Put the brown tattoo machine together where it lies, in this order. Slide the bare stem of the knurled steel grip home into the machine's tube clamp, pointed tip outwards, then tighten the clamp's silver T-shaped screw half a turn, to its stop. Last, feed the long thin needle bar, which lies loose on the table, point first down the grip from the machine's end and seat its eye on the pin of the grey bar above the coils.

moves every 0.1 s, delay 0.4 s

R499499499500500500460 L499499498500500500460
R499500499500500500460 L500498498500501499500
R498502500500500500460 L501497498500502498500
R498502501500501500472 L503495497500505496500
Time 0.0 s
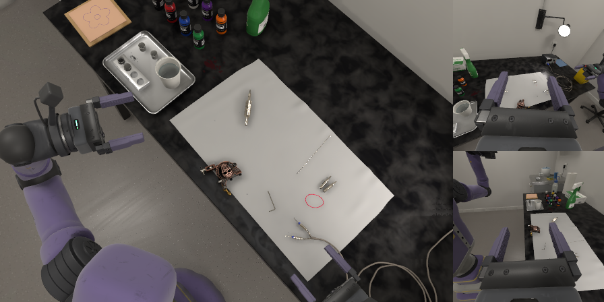C571 R539680263439507579578490562068e540715196 L466649318595507530530496405068e404699307

R498502501 L506492495500509493500
R498503501499501500500 L508489494499511490500
R497505502 L508487493499513489500
R496506503499501499500 L508486493499514488500
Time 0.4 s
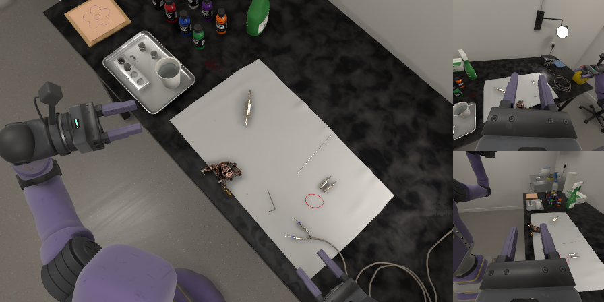C571 R538680263439507579578490561025e539716196 L466648318597504526526494404028e405699307

R495507504499502499500 L509486494499514488500
R494508505499502500500 L509486495499513488500
R493509506498502500500 L508486496498513487500
R493511508498503500500 L508486499496512486500
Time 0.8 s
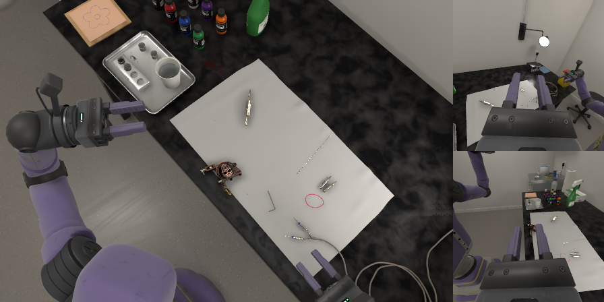C571 R537683265440509580579491560024e539717196 L470643316599488507505490401028e408701308

R492512508498503500500 L508487504495510485500
R492512508498503499500 L507487509493508485500
R492513509497503499500 L507488514491505485500
R491513509497503500500 L507489518489503486500
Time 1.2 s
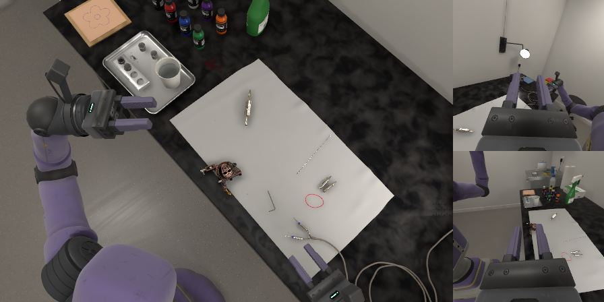C571 R534688269444511582582493557024e537719196 L475636315593466487481487403028e413703310

R491513509498503500500 L507490521488502486500
R492513509498503499500 L507492523487500487500
R492514508498503499500 L509495525486499488500
R491513508498503499500 L512500528485497490500
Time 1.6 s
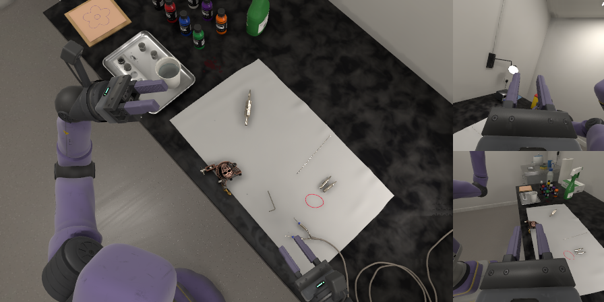C571 R530694274448515584584494553024e534722196 L479631323582445487470478407028e422707311

R492513509497503500500 L514506530484495493500
R492513509497503500500 L516512531484494497500
R491513509498503499500 L519518532483493500500
R492512508498503499500 L518520529484493502500
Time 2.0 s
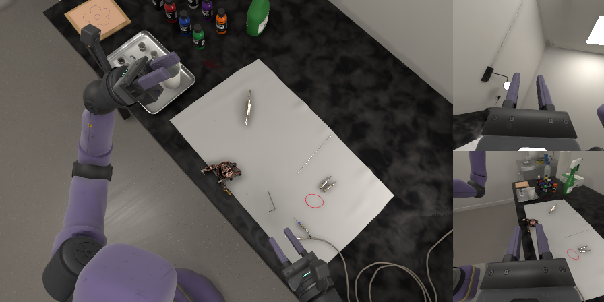C571 R527699278452518586586495550024e532725196 L483630334573431500467466412028e430710311

R493510506498503500500 L516518524486494503500
R493510506498502500500 L517517519488494503500
R493511507498502499500 L517522520487494505500
R493512508498503499500 L515530525485492507500
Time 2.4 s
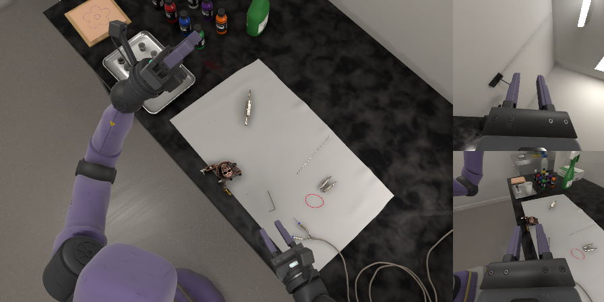C571 R523705283456522587589496546024e530727197 L491637348570433523474445420028e429709311

R492513509498503500500 L515534525485491509500
R492513509498503500500 L517535521485493511500
R492513508498503499500 L517536516486494513500
R492513508497503499500 L516538511488495514500
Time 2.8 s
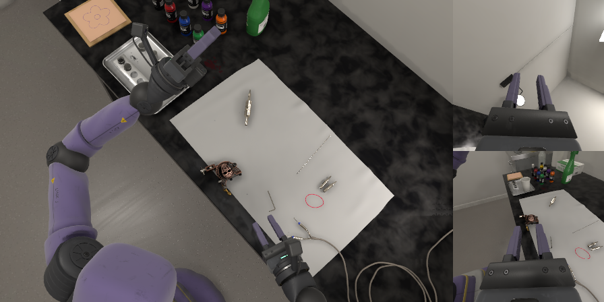C571 R520711287459525588590497543024e527729199 L499647358571444543485429431028e419694315

R492513508497504500500 L515539509488495515500
R492513509498504500500 L514538507488496515500
R491513509498503499500 L513538505489497515500
R491513508497503499500 L512538504490497516500
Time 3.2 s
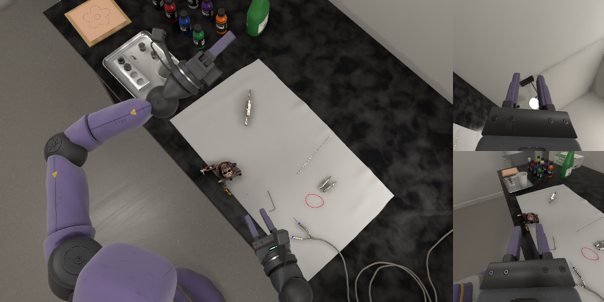C571 R516718292464529589592498538024e524731201 L508666367574471560508414449028e421689316

R492512508498503500500 L511537502490497516500
R492512508498503500500 L509535499490498516500
R492512508498503499500 L506535497491499516500
R493511507498503499500 L504534496491499517500
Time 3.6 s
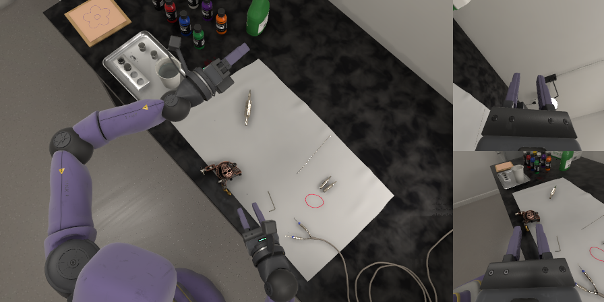C571 R513723296468532589594499534024e520733204 L513681370575496566528412462028e425686317

R494510506498502500500 L502533494491500517500
R494509506498502500500 L501533492492501517500
R494509506498502499500 L500532491492501517500
R494508505499502499500 L498531490493501517500e513492500
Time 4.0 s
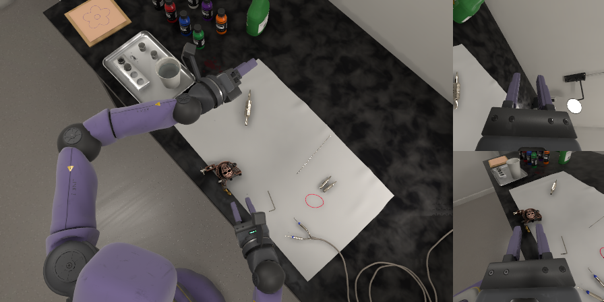C571 R509730301473535589596499529024e516735207 L517699370570527566553419477028e430683318

R495507504499502500500 L496530489493502517500
R495506503498502500500 L496529489492503516500
R496505503 L496529489492502517500
R497505503499501500500 L496529488493502517500
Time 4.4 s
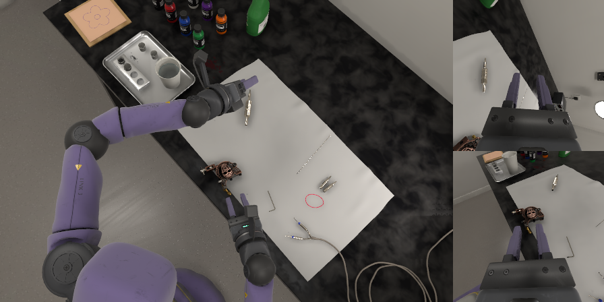C571 R507733304475538589596499527024e513736209 L516712367562549561570431483028e434681318

R498503502 L496527488494503515500
R498502501500501500500 L495523489494502514500
R498502500 L496518491495501512500
R498501500500501500500 L497514493496501509500
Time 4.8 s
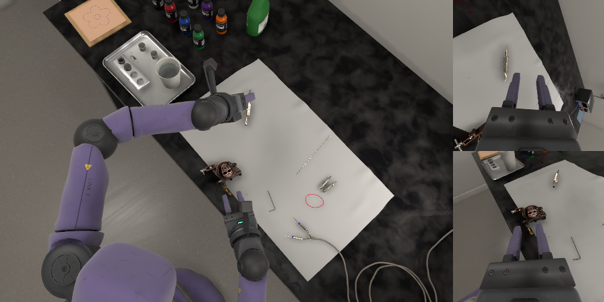C571 R505737306477540589597500525024e511736211 L515727363547571551587452487028e440680318

R498501500 L497510494498501506500
R498501500 L498506495499501503500
R499500499499500500500
R500500499 L499499498500500501500
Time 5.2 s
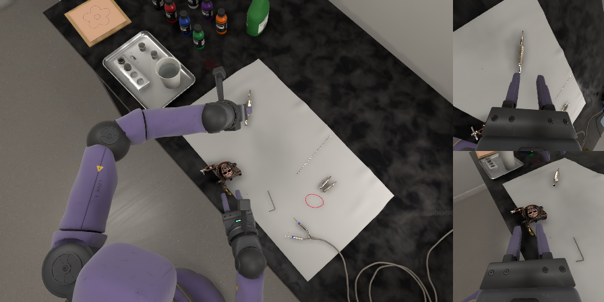C571 R505738307479540589597500523024e509737212 L513735360536582545593466488028e445681318

hold
hold
hold
hold
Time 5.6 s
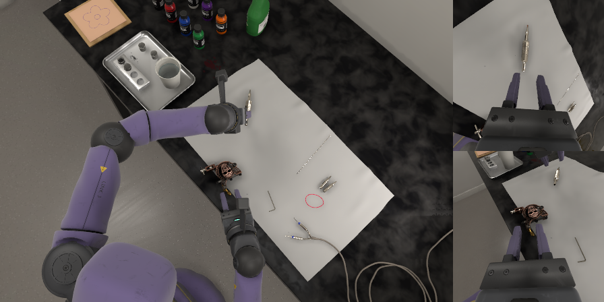C571 R504738308479541589597500523024e509737212 L513737359534583544594468488028e446682318

R499499498
R499498497 L499498496
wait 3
R500500499 L500500498
R500506499e502507502 L500506498e501520501
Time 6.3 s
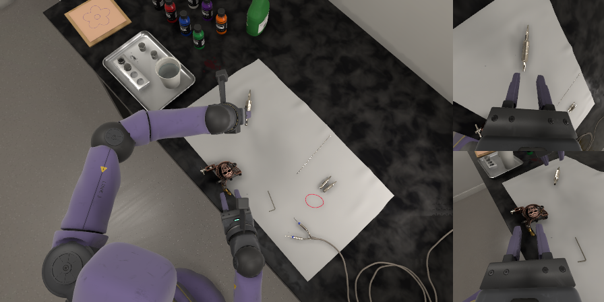C571 R504738307479541589597500523024e509737212 L513736359534583544594468488028e446681318

R500515498e505516502 L500515498e498538502
R500521499e507521501 L499521499e498544501
R500520499e506520501 L499521499500500500500e499542500
R499515498e505518502 L499516498e501537500
R499508498e505511502 Le502527499
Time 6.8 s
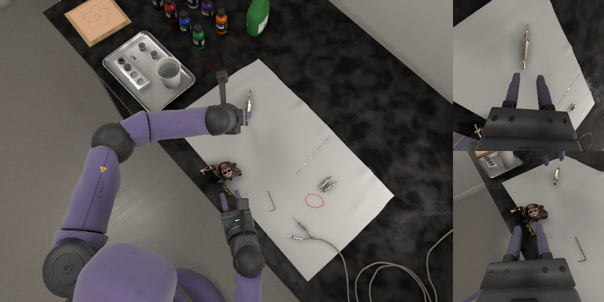C571 R504740307479541589597500523024e510740212 L513739359534583544594468488028e445689318

Re503502502
hold
hold
hold
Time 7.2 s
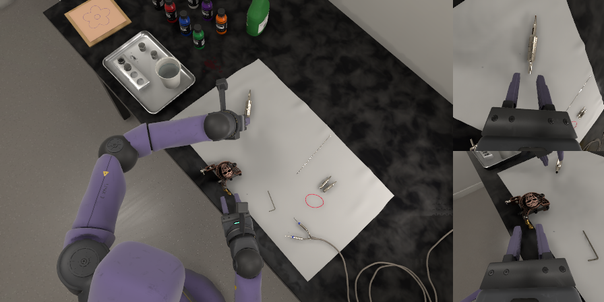C571 R504749307479541589597500523024e512748212 L513747359534583544594468488028e443705318

R500499499 L500500499
L500500500501500501500
L501500502502499502500
L504501507504498504500
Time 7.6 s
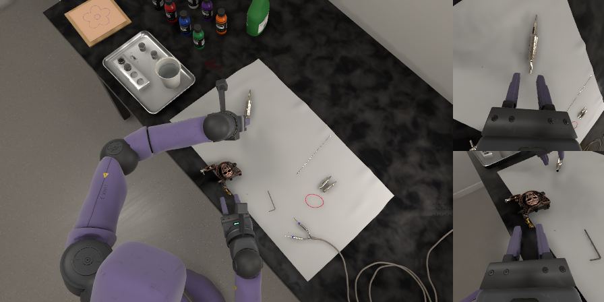C571 R504749307479541589597500523024e512748212 L513747359534583544594468488028e444705318

L506502511505498507500
L507504512505498508500
L507506513506498507500
L505508510504498504500
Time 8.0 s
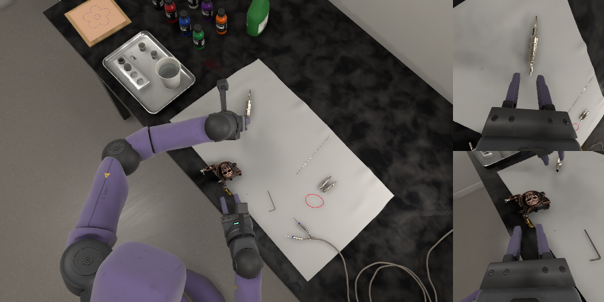C571 R504749307479541589597500523024e512748212 L514748361531583547595472488028e447705318

L503509507502499502500
L501507504
L500504501501500500500
L499502499
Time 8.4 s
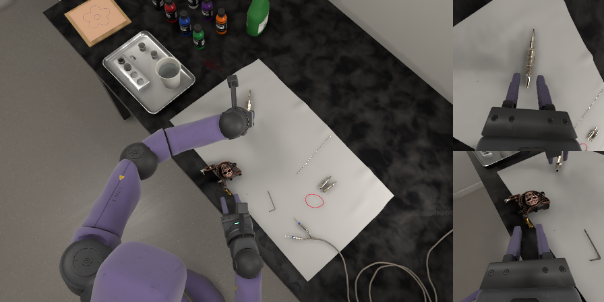C571 R504749307479541589597500523024e512748212 L517751367521582553598482489028e458706315

L499500498
hold
hold
L499500498500500500472
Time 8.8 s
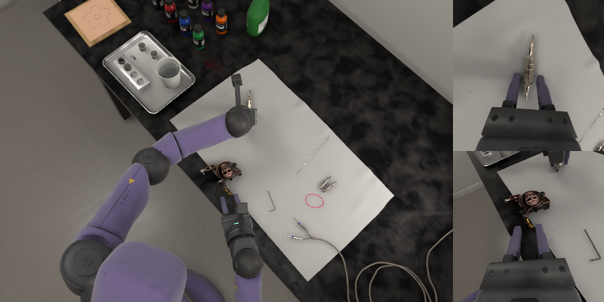C571 R504749307479541589597500523024e512748212 L518754369520582554598483489028e461707313

hold
hold
hold
hold
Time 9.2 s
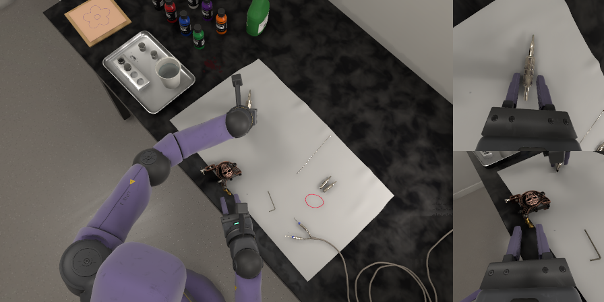C571 R504749307479541589597500523024e512748212 L518754369520582554598483489027e461707313

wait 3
L496496495
L493492493
L487489488500497500500
L481489483500494500500
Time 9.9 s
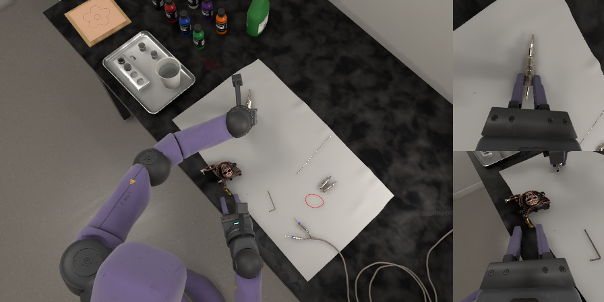C571 R504749307479541589597500523024e512748212 L518754369520582554598483489016e461707313

L474493480500490500500
L470498477500486500500
L468501475500484500500
L466502474499483501500
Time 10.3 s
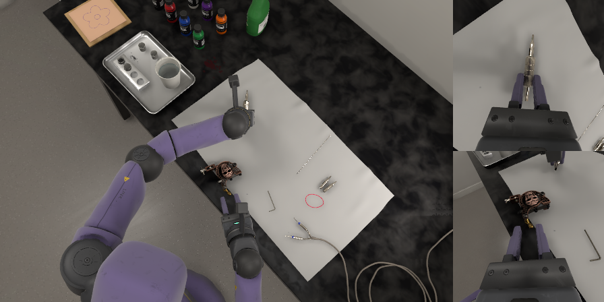C571 R504749307479541589597500523024e512748212 L513750365518581555598483494016e452706316

L467501475499483501500
L470501476500484500500
L475501479500487500500
L480501481499489501500
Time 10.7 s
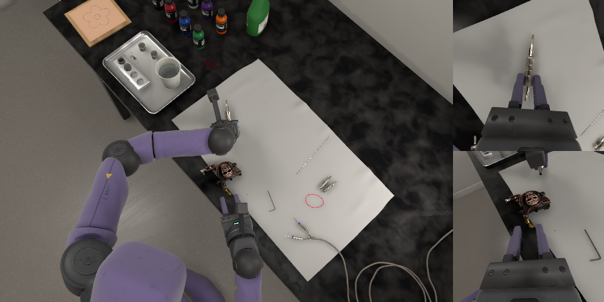C571 R504749307479541589597500523024e512748212 L500750356507581558597482513016e440707318

L489502482499492501500
L497503482500496500500
L502503486
L502502491
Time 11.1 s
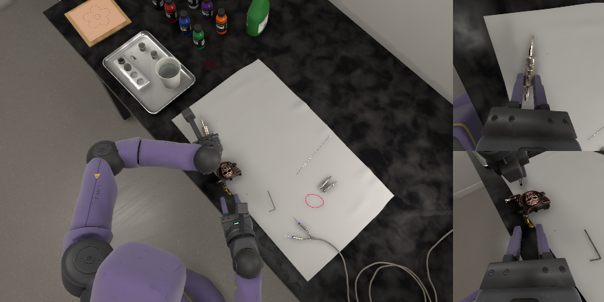C571 R504749307479541589597500523024e512748212 L487751345493582557592482535016e434708318

L501501495
hold
hold
hold
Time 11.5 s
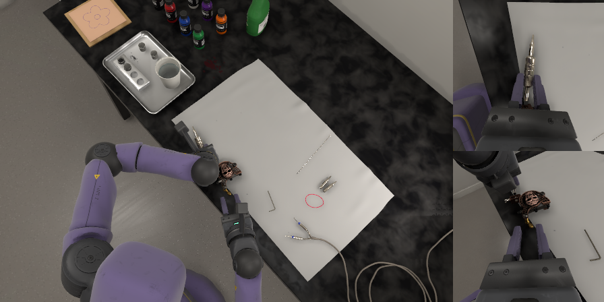C571 R504749307479541589597500523024e512748212 L487753340491582557591482539016e435709317

hold
hold
L501498499
hold
L500499499
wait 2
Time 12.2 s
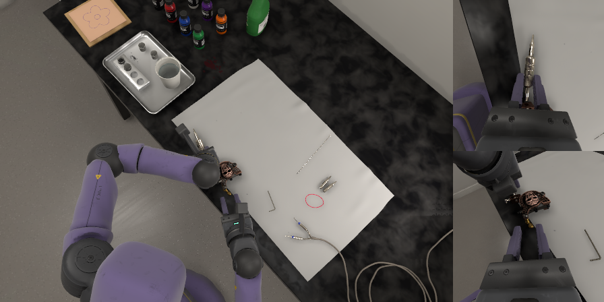C571 R504749307479541589597500523024e512748212 L487753340491582557591483539016e436709317

L500498497500499501500
L500498496
L501498496
L501499496
L501499496
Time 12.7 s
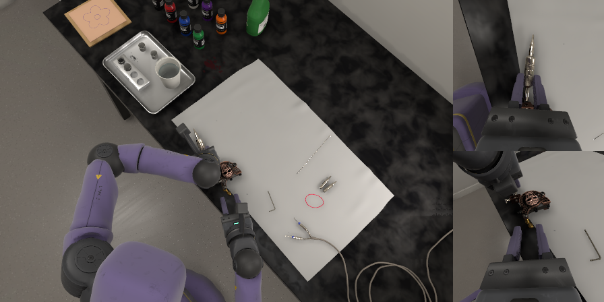C571 R504749307479541589597500523024e512748212 L487753340491582557590483539016e436709317

hold
L500499497
L500499497
L500498497
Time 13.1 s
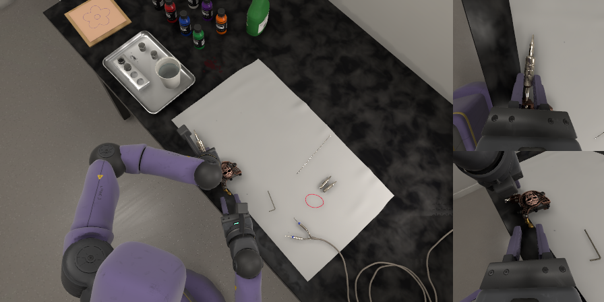C571 R504749307479541589597500523024e512748212 L488753338490582557590483540016e437710317

L501498497
L501499496
L501499496
hold
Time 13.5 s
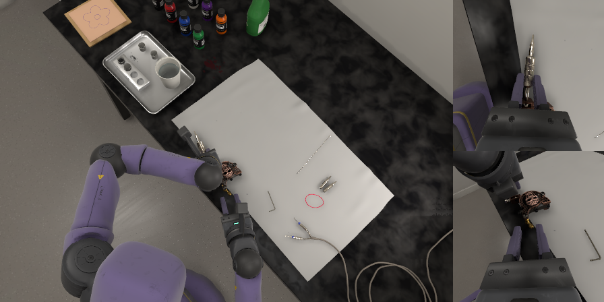C571 R504749307479541589597500523024e512748212 L488753338490582557590483540016e437710317

hold
hold
L500499497
L500499496500499500500
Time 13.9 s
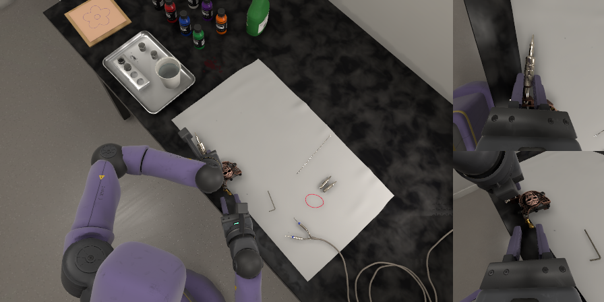C571 R504749307479541589597500523024e512748212 L488753337490582557590483540016e438710317

L500499496
L501499496
L501499496
L501499496
L501499496
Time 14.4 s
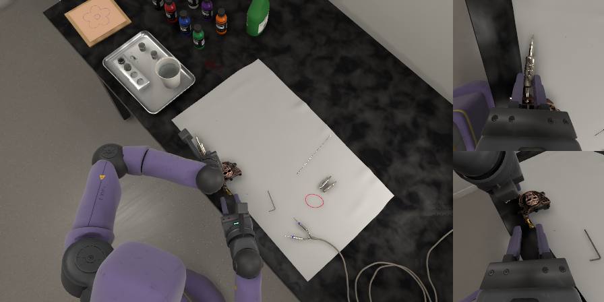C571 R504749307479541589597500523024e512748212 L489753336490582556590483540016e438710317

hold
L500499498
L500499498
hold
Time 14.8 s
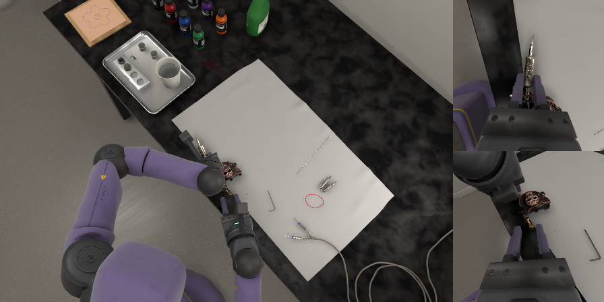C571 R504749307479541589597500523024e512748212 L489753335490582557590483540016e439710317

hold
hold
L500499498
L501499497
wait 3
L499499499500500500514
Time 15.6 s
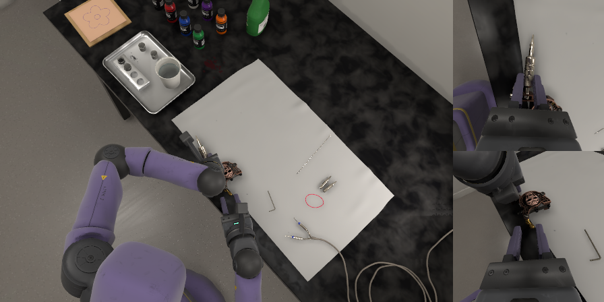C571 R504749307479541589597500523024e512748212 L489753334490582557590484540016e439711317

L499499499500500500508
hold
L500499498
hold
hold
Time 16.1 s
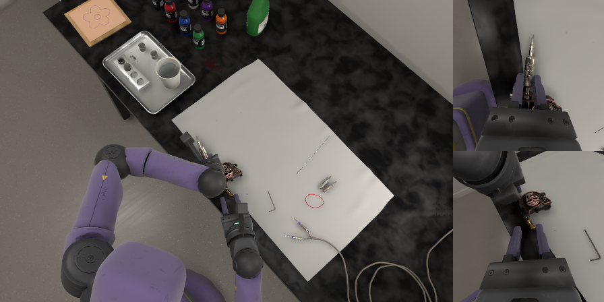C571 R504749307479541589597500523024e512748212 L489753334490582556590484540028e439710317

hold
L499494499
L498488498501500500500
L497483497502503500500
L497482496503508500500
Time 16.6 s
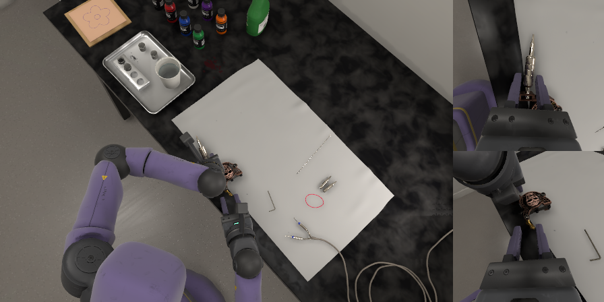C571 R504749307479541589597500523024e512748212 L489753334490582556590484540024e439711317

L497487495505513501500
L497493495506515501500
L497496495507516501500
L498498494507517501500
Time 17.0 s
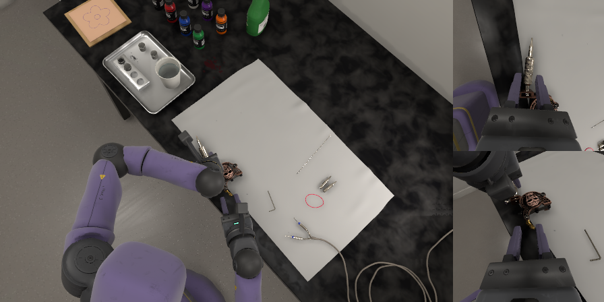C571 R504749307479541589597500523024e512748212 L489747334492581558591483536024e437708318

L498499494506517500500
L498499495506517500500
L498499494507517501500
L498499494507517501500
